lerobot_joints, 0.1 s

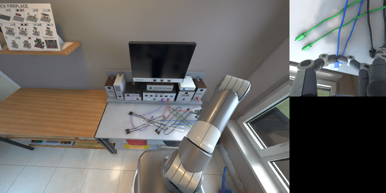R joints 42 54 -4 96 -4 30 -67, 470 -417 39, 3 -6 -100, 98 20 2, 0, tips 0 -14 158, 30 118 163, 0 9 160, -30 116 164. Torso joints 813. Base. Camera 19 153 921, 68 -3 -74, -4 -100 0
{"j1.pos": 41.8, "j2.pos": 53.7, "j3.pos": -4.0, "j4.pos": 96.2, "j5.pos": -3.7, "j6.pos": 30.5, "j7.pos": -66.6, "grip.pos": 0, "thumb_x.pos": 0.0, "thumb_y.pos": -13.7, "thumb_z.pos": 157.8, "index_x.pos": 30.3, "index_y.pos": 118.3, "index_z.pos": 162.6, "middle_x.pos": 0.0, "middle_y.pos": 9.0, "middle_z.pos": 160.3, "ring_x.pos": -30.3, "ring_y.pos": 115.9, "ring_z.pos": 163.6, "t1.pos": 812.6, "forward.pos": 0.0, "left.pos": 0.0, "turn_left.pos": 0.0}

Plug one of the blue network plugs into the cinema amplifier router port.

{"j1.pos": 39.9, "j2.pos": 50.1, "j3.pos": -2.1, "j4.pos": 96.7, "j5.pos": -8.0, "j6.pos": 34.4, "j7.pos": -72.0, "grip.pos": 0, "thumb_x.pos": 0.0, "thumb_y.pos": -11.1, "thumb_z.pos": 156.2, "index_x.pos": 30.3, "index_y.pos": 120.1, "index_z.pos": 161.5, "middle_x.pos": 0.0, "middle_y.pos": 3.8, "middle_z.pos": 156.9, "ring_x.pos": -30.3, "ring_y.pos": 116.8, "ring_z.pos": 163.4, "t1.pos": 812.6, "forward.pos": 0.0, "left.pos": 0.0, "turn_left.pos": 0.0}
